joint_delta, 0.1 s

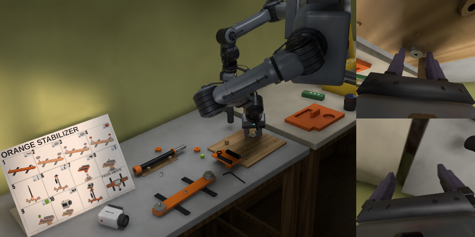R joints 71 60 -90 112 -78 -15 140, 395 -309 104, 0 0 -100, 0 100 0, 94. L joints 64 14 -114 112 -36 -39 89, 254 -97 29, 10 -46 -88, 98 22 0, 46. Torso joints 517. Base. Camera -32 1708 1049, 29 -84 -46, -95 -30 -6

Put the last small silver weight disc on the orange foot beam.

L499500499499502500498460 B500500500
